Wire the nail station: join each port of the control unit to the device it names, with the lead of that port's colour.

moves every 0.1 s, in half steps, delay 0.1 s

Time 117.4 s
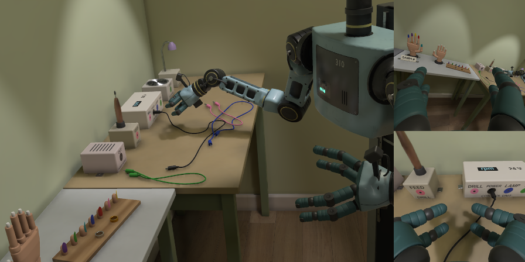C522 R456659702417553517519500598035t519474610i519526610m481526610r481474610e566651658 L543614454411507545541468585112t519566631i519434631m481434631r481566631e622654484

hold
hold
hold
hold
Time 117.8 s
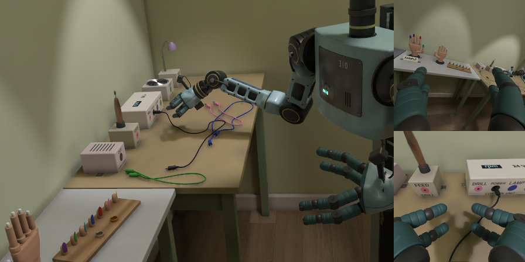C522 R456661701417553516520500598035t519474610i519526610m481526610r481475610e567651656 L543613453411507545541468586112t519566631i519434631m481434631r481566631e623654481

hold
hold
hold
hold
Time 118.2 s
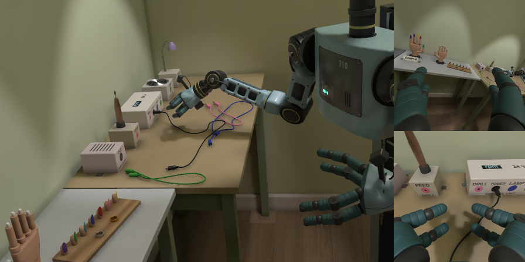C522 R457660700417553517519500598035t519474610i519526610m481526610r481475610e567651656 L543613452411507545541468586112t519566631i519434631m481434631r481566631e623654481

R500498500499500502500
R496492492494502505500
R486484482483504513500e499500502
R475472470468506521500e499498504
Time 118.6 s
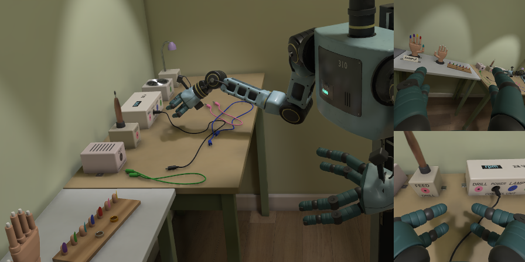C522 R456660700416552516520501598035t519474610i519526610m481526610r481474610e567651655 L543613453411507545541468586112t519566631i519434631m481434631r481566631e623654481

R464458457452508532500e498496506
R456444444435510539500e498496503
R452430433417512547500e496498502
R451416428397512551500e495498504
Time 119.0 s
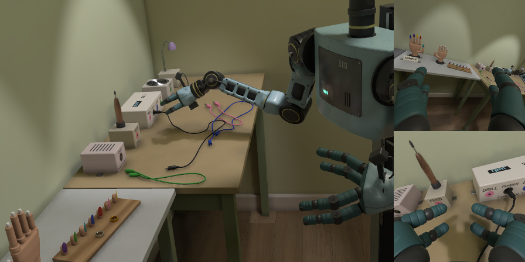C522 R451654694410542509522527594035t519474610i519526610m481526610r481474610e567651656 L543613453411507545541468586112t519566631i519434631m481434631r481566631e623654481

R453406422377510555500e497498505
R459398424358506554500e495496507
R468392425340502552500e495496507
R476392431325494549500e497496505
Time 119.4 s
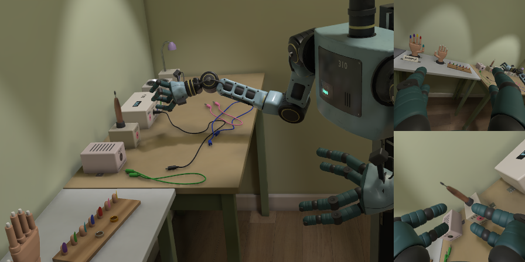C522 R442639681401515497511583555035t519474610i519526610m481526610r481474610e566650657 L543613453411507545541468586112t519566631i519434631m481434631r481566631e623654481

R485398438310488546500e495496504
R492410445297480539500e496498502
R498426454286472534500e497500500
R503448458280464529500e498502496
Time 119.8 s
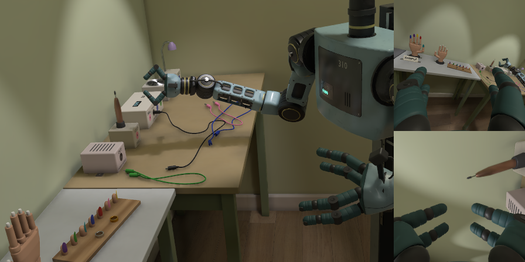C522 R438621670402482495486588454035t519474610i519526610m481526610r481474610e565649658 L543613453411507545541468586112t519566631i519434631m481434631r481566631e623654481

R506474457275460526500e500504493
R507500456274458520500e501506488
R506528450274460513500e504508488
R508556441279464506500e504508491
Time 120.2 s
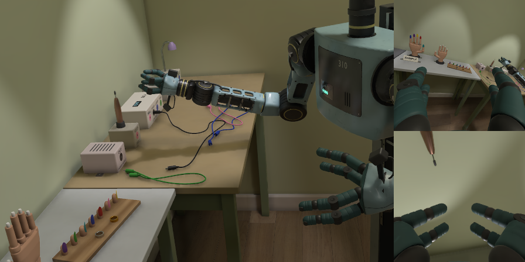C522 R439615663406468510497478402035t519474610i519526610m481526610r481474610e565649657 L543613453411507545541468586112t519566631i519434631m481434631r481566631e623654481

R508580430285470498500e506506492
R514598419295478491500e506504495
R521608409307486485500e507502497
R531612402321494475500e507502497
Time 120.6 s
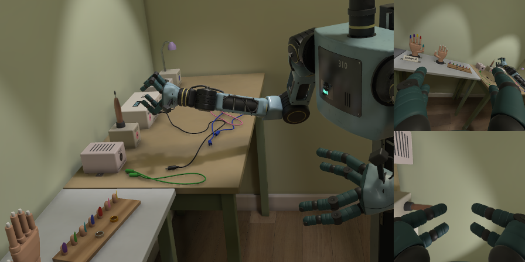C522 R440626653403489522510401491035t519474610i519526610m481526610r481474610e566651655 L543613452411507545541468586112t519566631i519434631m481434631r481566631e623654481

R539610398337500470500e506502499
R546602398356506464500e506500499
R551594401376510463500e504500501
R552580410396512463500e502500501
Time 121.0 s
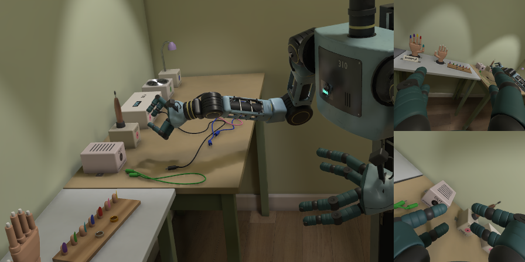C522 R445646636404523515497437578035t519474610i519526610m481526610r481474610e567652654 L543613452411507545541468586112t519566631i519434631m481434631r481566631e623654481

R551566421415512464500e502500501
R545550437434510468500e500500503
R537536452453508476500e499498502
R524520470472504485500
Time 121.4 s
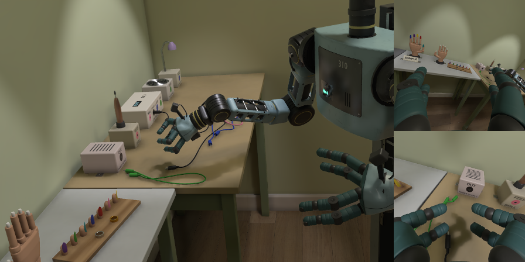C522 R454659621412547502495487599035t519474610i519526610m481526610r481474610e568652654 L543613452411507545541468586112t519566631i519434631m481434631r481566631e623654481

hold
R505502496495500497500
hold
hold
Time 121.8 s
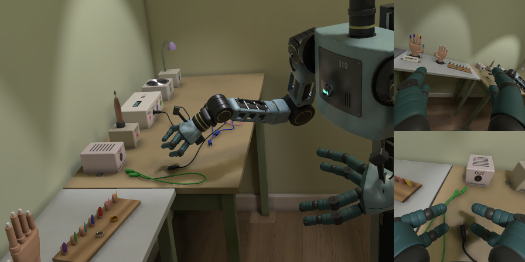C522 R456661617415553497497500600035t519474610i519526610m481526610r481474610e568652654 L543613452411507545541468586112t519566631i519434631m481434631r481566631e623654481

R508522506500492500500t500504499i500495499m500496499r500504499
R516546509500484500500i500491499
R519566511500482500500m500496499r500504499
R516570509500486500500t500505500m500495500r500505500e531486522
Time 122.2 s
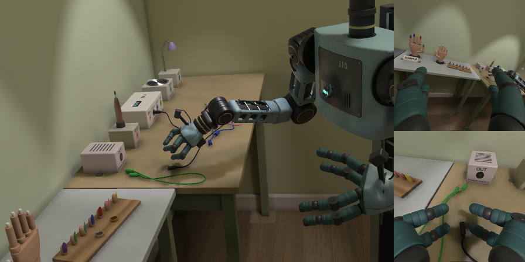C522 R458666618416553493492500600027t519478609i519520610m481523609r481477609e570651656 L543613452411507545541468586112t519566631i519434631m481434631r481566631e623654481

R510560507500492500500t500505500m500495500r500505500e520492510
R506544502t500501500m500499500r500501500
R504526501500498500500t500502498i500496498m500496498r500504498
R502514501t500501500i500499500m500499500r500501500
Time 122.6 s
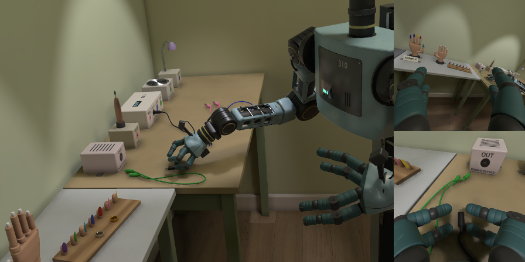C522 R459676618416553489487500599019t519481609i519517609m481519609r481481609e574650658 L543613452411507545541468586112t519566631i519434631m481434631r481566631e623654481

Rt500502499i500498499m500497499r500503499
Rt500503499i500496498m500496498r500504498
Rt500501501i500502501m500499501r500500501
Rt500500501
hold
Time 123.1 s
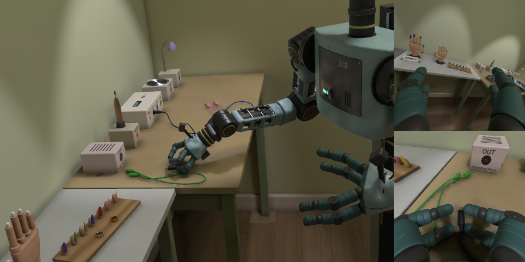C522 R459677619416553489487500599013t519484608i519514608m481515608r481485608e574650658 L543613452411507545541468586112t519566631i519434631m481434631r481566631e623654481

hold
R500498503t500505500i500495500m500495500r500505500
R498498506
Rt500505500i500495500m500495500r500505500
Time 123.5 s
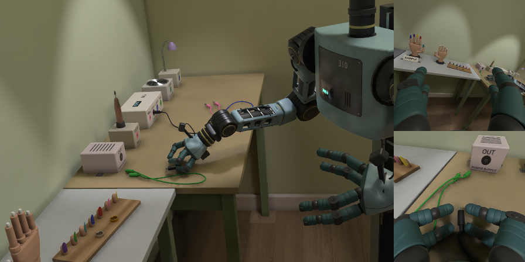C522 R459677619416553489487500599013t519486609i519515609m481514609r481485609e574650658 L543613452411507545541468586112t519566631i519434631m481434631r481566631e623654481

R499500504t500505500i500495500m500495500r500505500
Rt500505500i500495500m500495500r500505500
Rt500505500i500495500m500495500r500505500
Rt500505500i500495500m500500499r500500499
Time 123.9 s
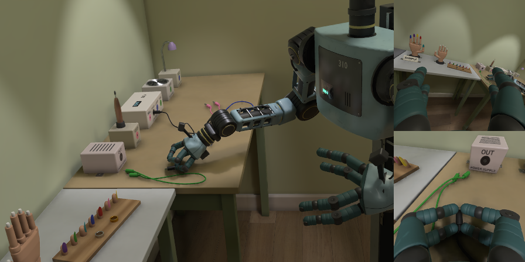C522 R459677619416553489487500599001t519492609i519509609m481509610r481490610e574649658 L543613452411507545541468586112t519566631i519434631m481434631r481566631e623654481

Rt500505500i500495500m500500499r500500499
Rt500505500i500495500
Rt500505499i500494499
Rt500502498i500497497m500499499
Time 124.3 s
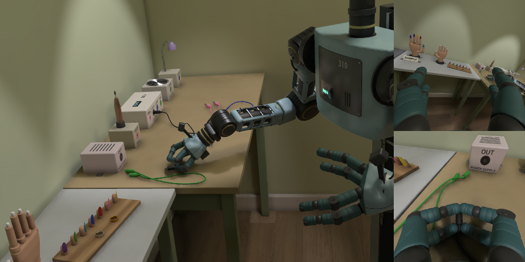C522 R459677619416553489487500599000t519495611i519507611m481510609r481490609e574649658 L543613452411507545541468586112t519566631i519434631m481434631r481566631e623654481

Rt500504497i500494495m500496498r500504498
Rt500505496i500493494m500495497r500505497
R502498501m500495497r500505497
R502494501t500505496i500492494m500494496r500506496
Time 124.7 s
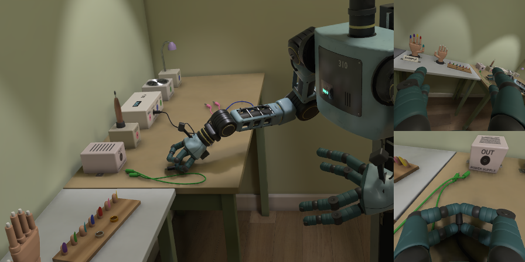C522 R459677619416553489487500599000t519496611i519507611m481509609r481490609e574649658 L543613452411507545541468586112t519566631i519434631m481434631r481566631e623654481

R502486501
R502472501t500505495i500491493m500493495r500507495
R502460501
R502452501
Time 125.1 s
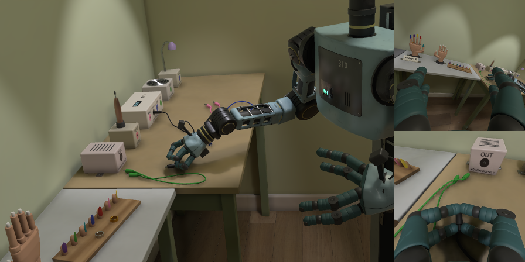C522 R459674619416553489487500599000t519496610i519507611m481509609r481490609e574649658 L543613452411507545541468586112t519566631i519434631m481434631r481566631e623654481

R500450500
R500464500
hold
R502494501
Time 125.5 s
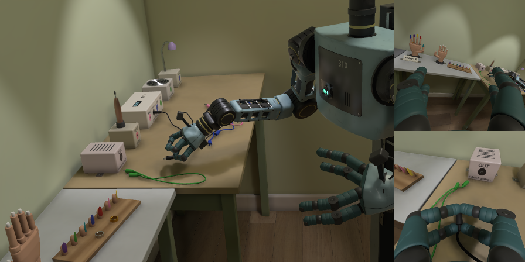C522 R459667619416553489487500599000t519496609i519506610m481509609r481490609e572648660 L543613452411507545541468586112t519566631i519434631m481434631r481566631e623654481

hold
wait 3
R486480510501506498500e478498504
R467462518500514497500e455502497
R441454531500524497500e430506484
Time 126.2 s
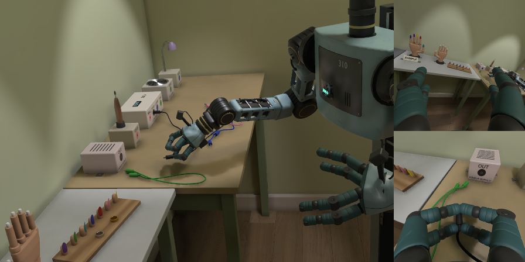C522 R458666619416553489487500599000t519496609i519506610m481509609r481490609e572648660 L543613452411507545541468586112t519566631i519434631m481434631r481566631e623654481

R419464541500530497500
R406486546500532500500
R403508546500530503500
R411528542502526504500
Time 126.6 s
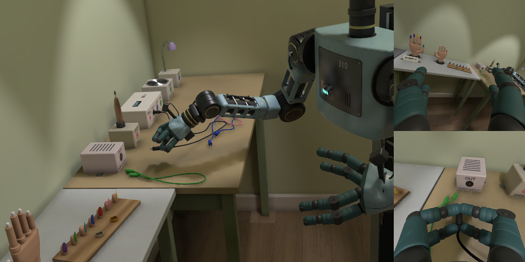C522 R446661626416555502502500600000t519496609i519506610m481509609r481490609e559649656 L543613452411507545541468586112t519566631i519434631m481434631r481566631e623654481

R421538535502522504500
R440540526500518503500
R456534517500512503500e468500472
R473522510e479498485
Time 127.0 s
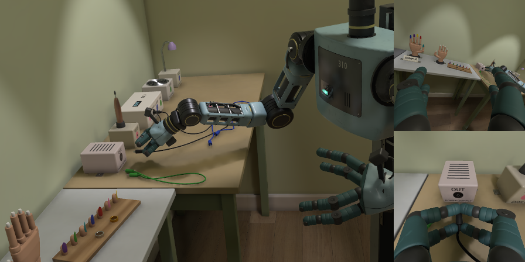C522 R432666632417554514516500599000t519496609i519506610m481509609r481490609e549651648 L543613452411507545541468586112t519566631i519434631m481434631r481566631e623654481

R487510505e487498493
R494504501e494500498
hold
hold
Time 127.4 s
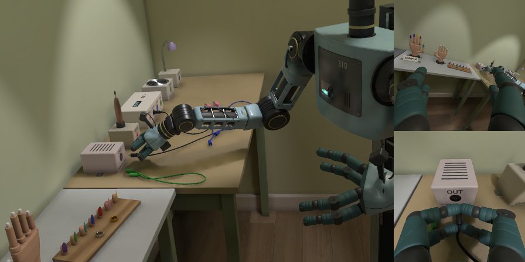C522 R428669634417553516519500598000t519496609i519506610m481509609r481490609e547651647 L543613453411507545541468586112t519566631i519434631m481434631r481566631e623654481

hold
R492498497
R482498494
R475498494
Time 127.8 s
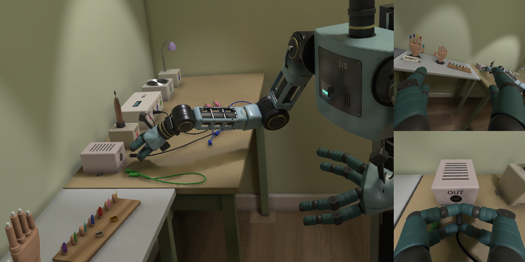C522 R428669633417553516519500598000t519496609i519506610m481509609r481490609e546651647 L543613453411507545541468586112t519566631i519434631m481434631r481566631e623654481

R474500496
R477500501
R479500502
R480498503
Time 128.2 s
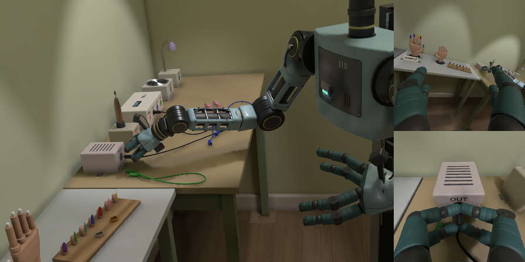C522 R423669633417553516519500598000t519496609i519506610m481509609r481490609e542650644 L543613452411507545541468586112t519566631i519434631m481434631r481566631e623654481

R482498502
R479500502
R475502504r500507496
R471502506
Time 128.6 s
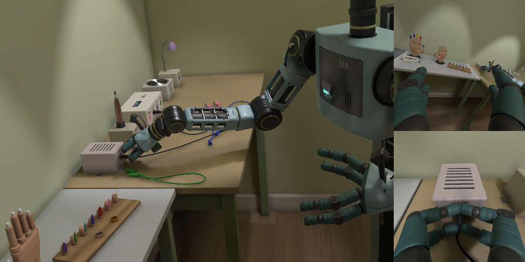C522 R421669633417553516519500598000t519496609i519506610m481510608r481490608e540649643 L544613452411507545541468586112t519566631i519434631m481434631r481566631e623654481

R473504507
R473502507
Rm500492497
R479502505
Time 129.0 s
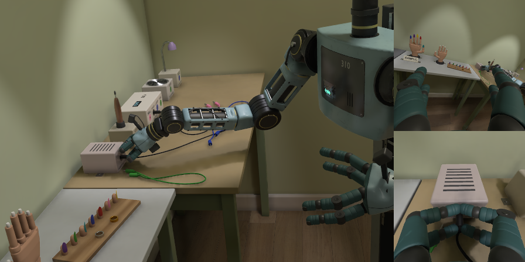C522 R420669633417553516519500598000t519496609i519506609m481510607r481490607e538648642 L545613452411507545541468586112t519566631i519434631m481434631r481566631e623654481

R488500503
R493500503
R497500500
R497500500t500505497i500492495m500493498r500506498
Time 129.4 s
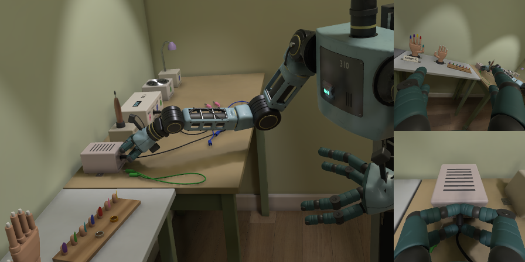C522 R420669633417553516519500598000t519496609i519506610m481510608r481491607e539648642 L544613452411507545541468586112t519566631i519434631m481434631r481566631e623654481

Rt500504498i500494497m500494499r500504499
Ri500494496
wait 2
R500500500t500502498i500496497m500496499r500503499
R503500500t500493500i500505499m500504501r500495501
R508496499t500485500i500515499m500513501r500487501e507500507
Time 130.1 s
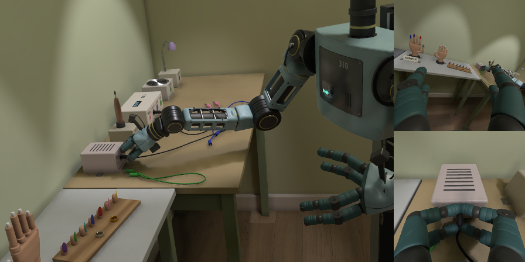C522 R420669633417553516519500598000t519495610i519507610m481510609r481491608e539649642 L543613452411507545541468586112t519566631i519434631m481434631r481566631e623654481

R517490497t500482500i500518500m500515501r500484501e510500510
R530476497t500485500m500513501e517502514
R541464495e523504516
R543458494m500503500e523506516
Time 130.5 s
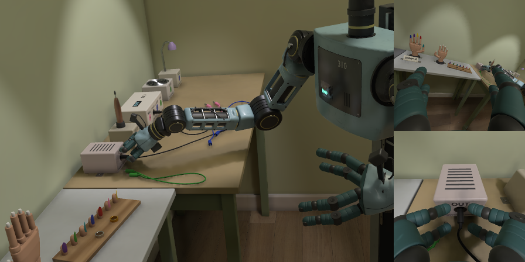C522 R422668632417553516519500598028t519478610i519522610m481523610r481477610e541649644 L543613452411507545541468586112t519566631i519434631m481434631r481566631e623654481

R542458493e521504515
R532468493
R522478496
hold
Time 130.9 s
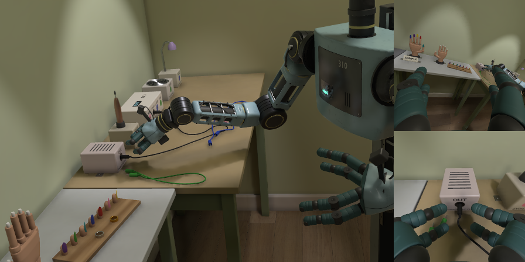C522 R429661631417553516519500598034t519474610i519525610m481526610r481475610e545650647 L543613452411507545541468586112t519566631i519434631m481434631r481566631e623654481

hold
hold
hold
R498492486498512499500
R493486473498526499500
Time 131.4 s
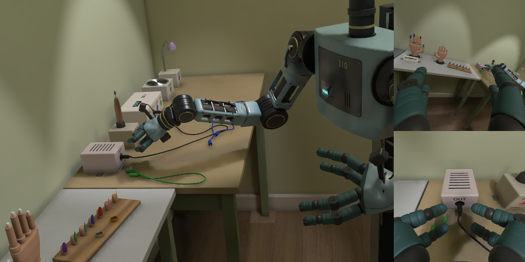C522 R430660631417553516519500598034t519474610i519525610m481526610r481475610e546650647 L543613452411507545541468586112t519566631i519434631m481434631r481566631e623654481

R481490457498538499500
R472500453500542500500
R468510460502538501500
R469518468502530501500
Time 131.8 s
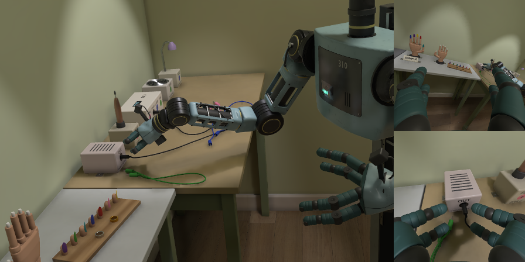C522 R427659626421554530535500594035t519475610i519525610m481526610r481475610e539651636 L543613452411507545541468586112t519566631i519434631m481434631r481566631e623654481

R478514482
hold
R498502499
R502500501
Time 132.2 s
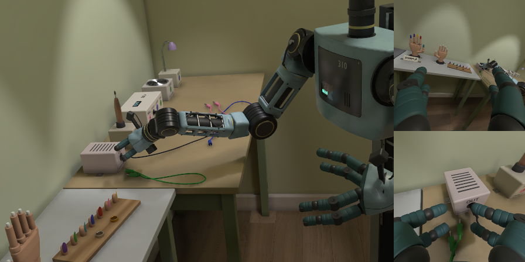C522 R423661622426553540547500588035t519475610i519525610m481526610r481475610e533649627 L543613452411507545541468586112t519566631i519434631m481434631r481566631e623654481

hold
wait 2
R515488493500490500500
R530476485498480499500e522510531
R545468475498468499500
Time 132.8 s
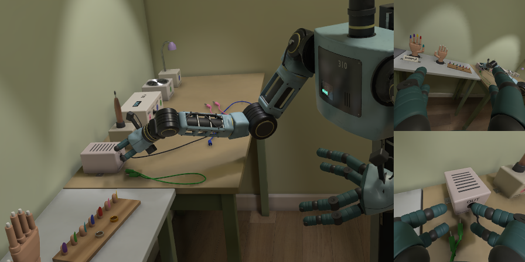C522 R423661621425553539546500589035t519475610i519525610m481526610r481475610e534649627 L543613452411507545541468586112t519566631i519434631m481434631r481566631e623654481

R554468470498460499500
R558476468500456497500
R559484466500454497500
R559494466500454500500
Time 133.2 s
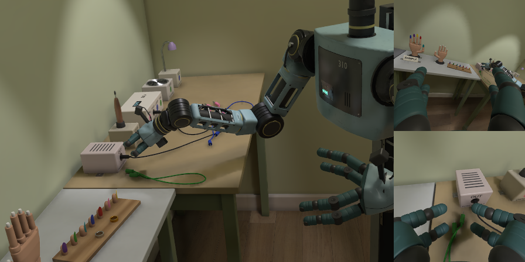C522 R431656616419554523528500596035t519475610i519525610m481526610r481475610e541652635 L543613452411507545541468586112t519566631i519434631m481434631r481566631e623654481

R557506465500454500500
R556516466499456502500e551498559
R552526468499460502500
R546530474499466502500
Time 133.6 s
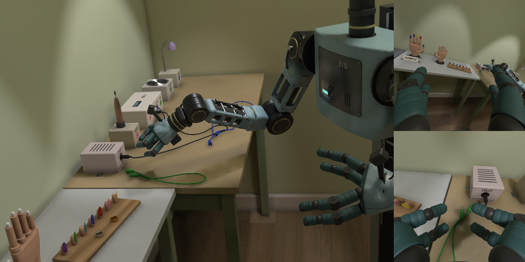C522 R440657610416554502502500600035t519475610i519525610m481526610r481475610e549653644 L543613452411507545541468586112t519566631i519434631m481434631r481566631e623654481

R534528480499474502500
R521518488499484502500
hold
R504502501
